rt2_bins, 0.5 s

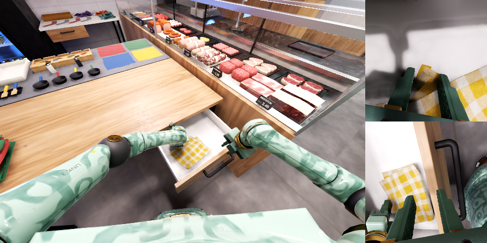R 384 -228 833, 24 13 -96, -84 -47 -27, 30. L 527 -8 658, 34 0 -94, 17 -98 6, 33. Base. Head -4 52. Camera 147 -6 1351, 62 -4 -78, -7 -100 0

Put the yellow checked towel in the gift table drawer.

0 128 128 128 128 128 128 185 128 128 128 129 128 128 210 128 128 128 128 128
